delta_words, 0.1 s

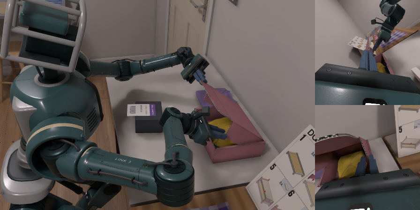R 244 694 740, 88 44 17, 17 5 -98, 12. L 192 611 940, 24 -1 -97, -61 78 -15, 2. Base. Camera 830, 2 61 79, 100 -3 0

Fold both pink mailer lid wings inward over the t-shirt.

R left 9 up 6 near 3 open 3 L down 1 tipaway 0 close 2 B500500500
